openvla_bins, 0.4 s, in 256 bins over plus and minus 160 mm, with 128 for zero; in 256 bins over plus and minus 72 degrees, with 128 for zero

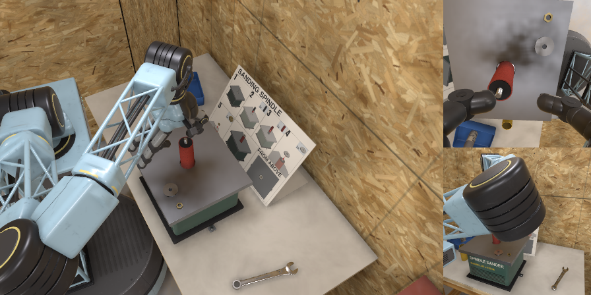R -118 -20 1026, -2 58 82, -87 40 -30, 48, tips 0 -37 158, 30 119 162, 0 34 161, -30 121 160. Camera 1183, 2 -58 -81

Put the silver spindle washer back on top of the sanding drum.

111 184 140 127 128 128 79 128 128 128 128 129 127 128 128 127 128 128 128
